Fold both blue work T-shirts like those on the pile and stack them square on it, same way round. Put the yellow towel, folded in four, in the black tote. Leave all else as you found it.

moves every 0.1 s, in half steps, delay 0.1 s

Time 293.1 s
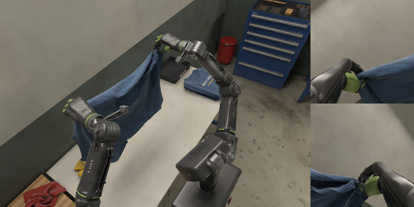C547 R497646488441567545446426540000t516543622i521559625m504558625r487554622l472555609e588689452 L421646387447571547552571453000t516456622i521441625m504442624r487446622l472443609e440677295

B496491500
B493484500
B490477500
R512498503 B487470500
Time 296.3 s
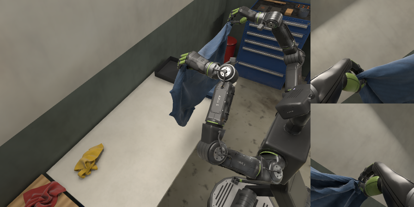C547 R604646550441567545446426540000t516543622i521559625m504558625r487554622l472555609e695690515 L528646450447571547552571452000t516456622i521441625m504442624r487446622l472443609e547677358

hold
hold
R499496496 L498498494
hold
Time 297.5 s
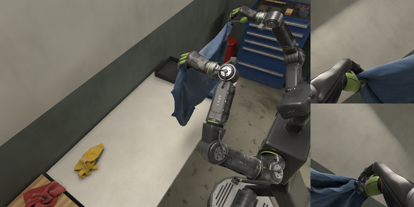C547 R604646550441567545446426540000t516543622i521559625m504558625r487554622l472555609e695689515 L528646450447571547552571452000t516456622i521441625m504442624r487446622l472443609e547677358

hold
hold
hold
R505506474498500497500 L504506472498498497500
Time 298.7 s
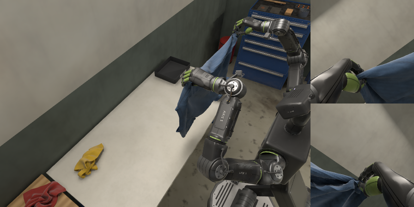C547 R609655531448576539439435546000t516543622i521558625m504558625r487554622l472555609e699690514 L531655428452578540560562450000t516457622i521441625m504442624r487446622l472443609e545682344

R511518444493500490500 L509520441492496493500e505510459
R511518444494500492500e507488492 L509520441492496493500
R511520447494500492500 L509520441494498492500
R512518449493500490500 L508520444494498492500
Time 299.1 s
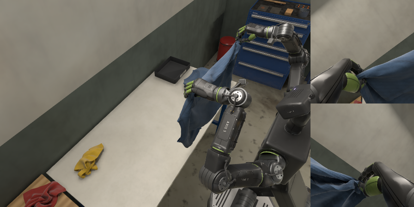C547 R611660519453581535435441549000t516543622i521558625m504558625r487554622l472555609e700688513 L533660416455582535564557449000t516457622i521441625m504442624r487446622l472443609e546684335

R510520450493500490500 L506520444494498492500
R510520450494500492500 L507520442495496494500m500501499
R512522452494500492500 L508522447495496494500
R512532466492500489500 L508534464493498490500
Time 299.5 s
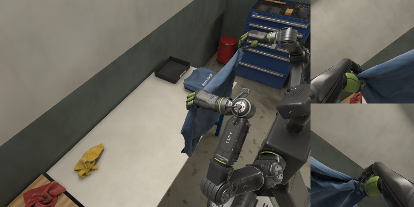C547 R613665509459585531432448552000t516543622i521558625m504558625r487554622l472555609e700686512 L535665404459586532569552449000t516457622i521441625m504442624r487446622l472443609e547688327

R509544486490500487500 L508544484489500488500m500501500
R506552495489500486500 L508552497488500487500
R506554498489500486500 L506552498489500486500
R506552498488500487500e510514503 L505552496489500486500
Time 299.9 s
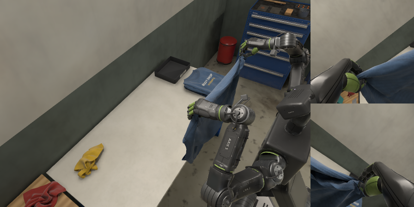C547 R615675505467591525427458555000t516543622i521558625m504558625r487554622l472555609e700687512 L536676400467591525573542446000t516457622i521441625m504442624r487446622l472443609e547692323

R506552495489500486500e511512502 L508552494489500486500
R510550493490500487500 L508552494490500487500
R510552493490500487500 L507550492490500487500e502514486
R506552495489500486500 L508552494489500486500
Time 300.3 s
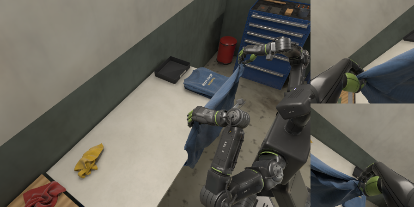C547 R617687504476595518424470558000t516543622i521558625m504558625r487554622l472555609e702690513 L538688399476595518577530443000t516457622i521441625m504442624r487446622l472443609e546696321

R506552495489500486500 L506552495489500486500
R503554498490500487500 L503554498489500488500
R502554499492500489500 L500554500490500490500
R500554500492500489500 L500554500492500489500
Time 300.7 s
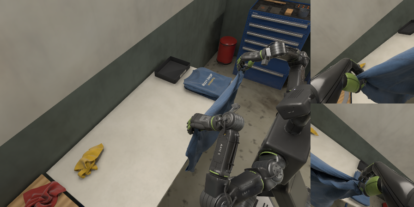C547 R618699503486598511421482559000t516543622i521558625m504558625r487554622l472555609e702694514 L539700398486598510579518441000t516457622i521441625m504442624r487446622l472443609e546700319

R500554500490500490500 L500554500492500489500
R500556500490500490500 L500554500492500489500
R500554500493500490500 L500554500493500490500
R501554502493500490500e507512502 L500556500493500490500
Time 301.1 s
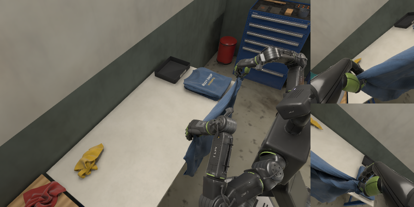C547 R618712503494600504420493560000t516543622i521558625m504558625r487554622l472555609e702698516 L539712398494600504580507440000t516457622i521441625m504442624r487446622l472443609e545704318

R502556499492500489500 L500556500492500489500
R502554499492500489500 L499554498492500489500
R500552500492500489500 L500552500493500490500
R500530500 L502530499495500494500
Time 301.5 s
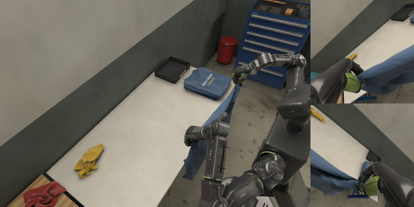C547 R618724503503600498420503560000t516543622i521558625m504558625r487554622l472555609e703701517 L539725398502600498580497440000t516457622i521442625m504442624r487446622l472443609e545708316

hold
hold
hold
L502498499
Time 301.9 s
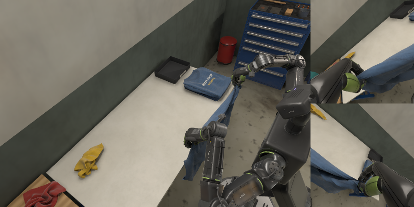C547 R618727503504600497420505560000t516543622i521558625m504558625r487554622l472555609e703702517 L539727398505600497580495440000t516457622i521442625m504442624r487446622l472443609e545710316

R502498499
R501500502 L498498501
L500498503
hold
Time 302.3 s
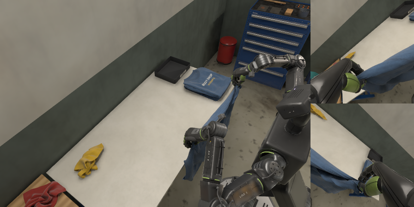C547 R618727504504600497420505560000t516543622i521558625m504558625r487554622l472555609e703703517 L538727399504600497580495440000t516457622i521442625m504442624r487446622l472443609e545710316

hold
hold
hold
hold
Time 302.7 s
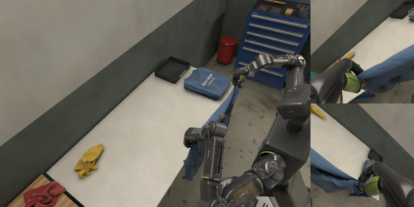C547 R618727504504600497420505560000t516543622i521558625m504558625r487554622l472555609e703703517 L538727399504600497580495440000t516457622i521442625m504442624r487446622l472443609e545710316

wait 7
R506504501
R509510506 L502494496
R512512509
R512512509 L502494496
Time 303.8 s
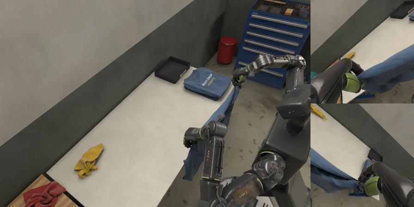C547 R618728504504600497420505560000t516543622i521558625m504558625r487554622l472555609e704704517 L538727399504600497580495440000t516457622i521442625m504442624r487446622l472443609e545710316

R510512507 L502494496500502500500
R508512507500498500500 L501492494
R509512508
R510512507 L502494496
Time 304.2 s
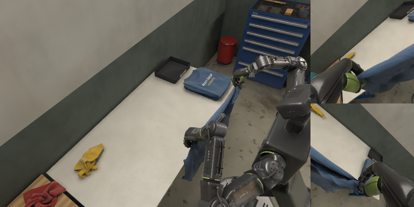C547 R620731506504600497420505560000t516543622i521558625m504558625r487554622l472555609e706707517 L538726398505600497580495440000t516457622i521442625m504442624r487446622l472443609e545710316

hold
hold
L500498497
R502498499
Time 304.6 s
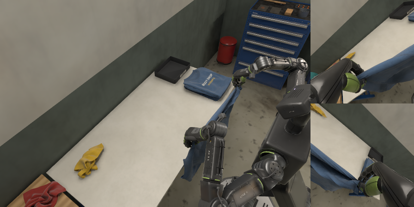C547 R621733508504600497420505559000t516543622i521558625m504558625r487554622l472555609e708709517 L539726398505600497580495440000t516457622i521442625m504442624r487446622l472443609e545709316

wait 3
L502496496
hold
L503498498
L503498498
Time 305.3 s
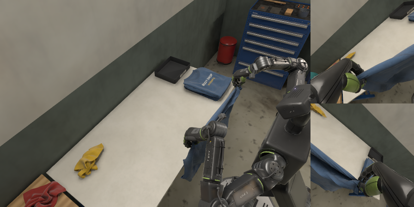C547 R621733508504600497420505560000t516543622i521558625m504558625r487554622l472555609e708709517 L539726398505600497580495440000t516457622i521442625m504442624r487446622l472443609e545709316

hold
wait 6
B503500500
B511500500
B520500500
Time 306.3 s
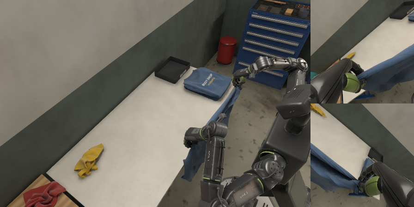C547 R621733508504600497420505560000t516543622i521558625m504558625r487554622l472555609e708709517 L539726398504600497580495440000t516457622i521442625m504442624r487446622l472443609e545709316

B529500500
B537500500
B545499500
B550499500
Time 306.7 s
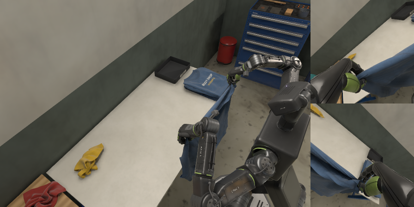C547 R612733514504600497420505560000t516543622i521558625m504558625r487554622l472555609e698709524 L530725404504600497580495440000t516457622i521442625m504442624r487446622l472443609e535709323

B554500500
B558500500
B559500500
B559499500
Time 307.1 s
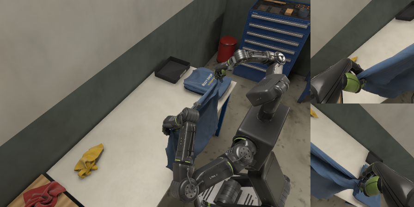C547 R593733528504600497420505560000t516543622i521558625m504558625r487554622l472555609e680709538 L511726419504600497580495440000t516457622i521442625m504442624r487446622l472443609e517709337

B559499500
B556500500
B552500500
B546500500
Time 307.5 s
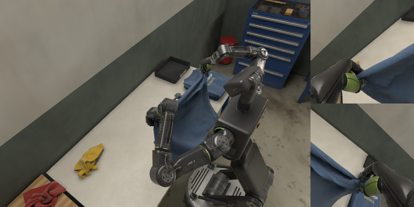C547 R573734544504600497420505560000t516543622i521558625m504558625r487554622l472555609e660709553 L490726434505600497580494440000t516457622i521442625m504442624r487446622l472443609e497709352

B540500500
B533500500
B524499500
B515500500
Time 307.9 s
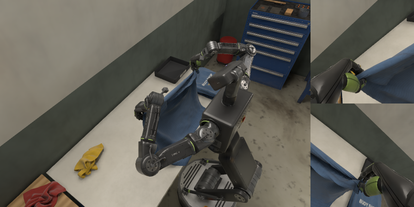C547 R558733554504600497420505559000t516543622i521558625m504558625r487554622l472555609e646709563 L476726444505600497580494440000t516457622i521442625m504442624r487446622l472443609e482709362

hold
hold
hold
B501500500
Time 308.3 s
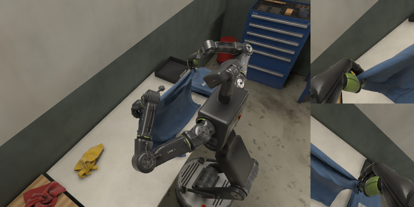C547 R556733557504600497420505560000t516543622i521558625m504558625r487554622l472555609e643709566 L473726447504600497580495440000t516457622i521442625m504442624r487446622l472443609e479709364

hold
hold
hold
hold
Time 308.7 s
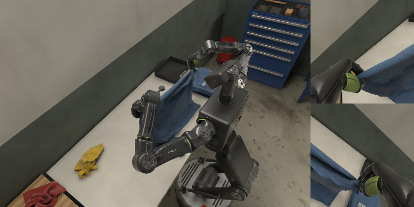C547 R555733557504600497420505560000t516543622i521558625m504558625r487554622l472555609e642709566 L473726447505600497580494440000t516457622i521442625m504442624r487446622l472443609e479709365

hold
hold
hold
hold
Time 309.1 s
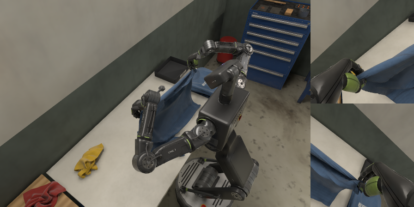C547 R555733557504600497420505560000t516543622i521558625m504558625r487554622l472555609e642709566 L473726447504600497580495440000t516457622i521442625m504442624r487446622l472443609e479709365

hold
hold
hold
hold
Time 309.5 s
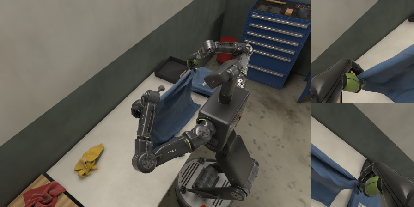C547 R555733557504600497420505560000t516543622i521558625m504558625r487554622l472555609e642709566 L473726447505600497580495440000t516457622i521442625m504442624r487446622l472443609e479709365

hold
hold
hold
hold
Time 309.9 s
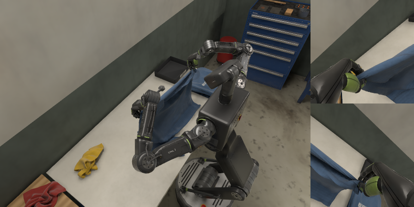C547 R555733557504600497420505560000t516543622i521558625m504558625r487554622l472555609e642709566 L473726447505600497580495440000t516457622i521442625m504442624r487446622l472443609e479709365

hold
hold
hold
hold
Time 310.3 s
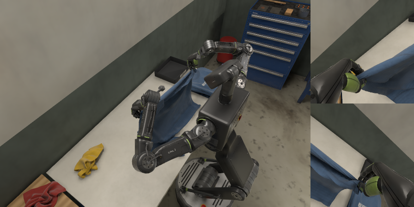C547 R555733557504600497420505560000t516543622i521558625m504558625r487554622l472555609e642709566 L473726447505600497580495440000t516457622i521442625m504442624r487446622l472443609e479709365

hold
hold
hold
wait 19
R492510506 L490512507
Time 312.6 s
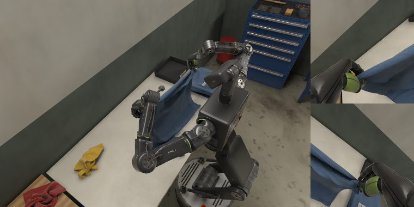C547 R555733557504600497420505560000t516543622i521558625m504558625r487554622l472555609e642709566 L473726447505600497580495440000t516457622i521442625m504442624r487446622l472443609e479709365

R482524513501500502500 L479526515501500502500
R477530517 L474532519
R477530517501500502500 L474532519501500502500
R477528517 L476530518502500503500
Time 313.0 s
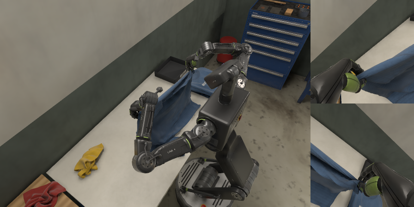C547 R552738559504600497420505560000t516543622i521558625m504558625r487554622l472555609e641709567 L469730450504600497579495440000t516457622i521442625m504442624r487446622l472443609e478711366

R479528515502500503500 L476530518
R479528515 L476530518
R479530515 L476532518502498503500
R479530515501502502500 L476530518
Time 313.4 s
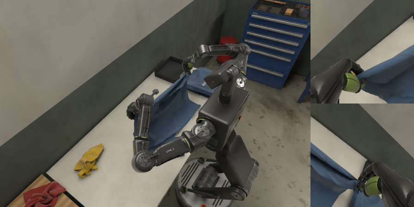C547 R547744563503600498420503559000t516543622i521558625m504558625r487554622l472555609e638710568 L463738454503600498580496439000t516457622i521442625m504442624r487446622l472443609e477714367

R479528515502502503500 L476530518
R477526517 L476530518501500502500
R477528517502500503500 L476530518502500503500
R480530517 L476530518
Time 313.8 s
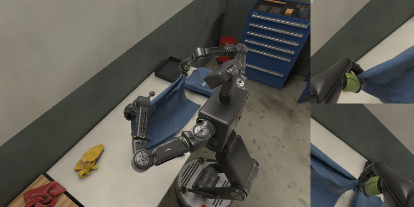C547 R541751567501600499420502560000t516543622i521558625m504558625r487554622l472555609e635711569 L457745458502600499580498440000t516457622i521442625m504442624r487446622l472443609e475716369

R480528517 L476532518501500502500
R477528517501500502500 L475532521502500503500
R477528517e479498505 L474532519
R477528517e479496505 L474532519
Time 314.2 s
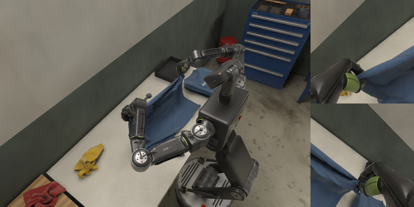C547 R536758571500600500420500560000t516543622i521558625m504558625r487554622l472555609e631712570 L452752463500600500580500440000t516457622i521442625m504442624r487446622l472443609e474719372

R476524518e476496505 L474530519501500502500
R476528518 L474532519e493506515
R477528517 L476532518502500503500
R479528518 L474530519
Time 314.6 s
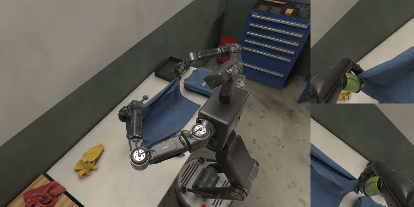C547 R530765575500600500420500560000t516543622i521558625m504558625r487554622l472555609e626712571 L446760468500600501580501440000t516457622i521442625m504442624r487446622l472443609e472721376

R479528518 L474532519
R477528519 L474532519501500502500
R476526518 L474532519502500503500
R476526518 L476532518
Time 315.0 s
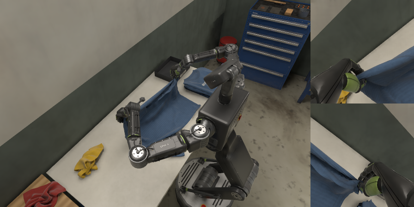C547 R525771579500600500420500560000t516543622i521558625m504558625r487554622l472555609e621713572 L440767472498600502580502440000t516457622i521442625m504442624r487446622l472443609e471724380

R477528517 L476532518
R477528517 L474534519501500502500
R476528518 L474532519
R477528519 L474532519502500503500
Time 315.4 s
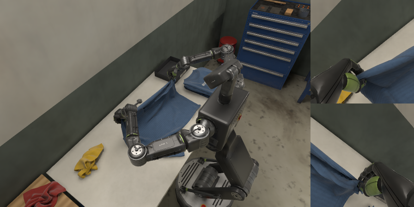C547 R520778583500600500420500560000t516543622i521558625m504558625r487554622l472555609e615715573 L434775476497600502580504440000t516457622i521442625m504442624r487446622l472443609e469727384

R479526518 L474530519
R477528517 L476532518502500503500
R476528518 L473532517
R476530518 L474534519502500503500e495512531
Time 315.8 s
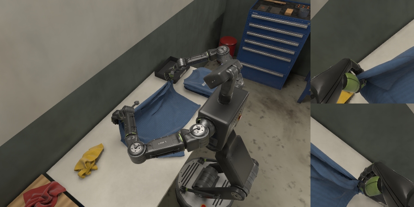C547 R514784587500600500420500560000t516543622i521558625m504558625r487554622l472555609e609717573 L428782481496600503580505440000t516457622i521442625m504442624r487446622l472443609e468731389

R477530517 L474534519
R477530517e463510497 L476532518502498503500
R477530517 L476534518504498505500
R479528518 L474534519504500505500
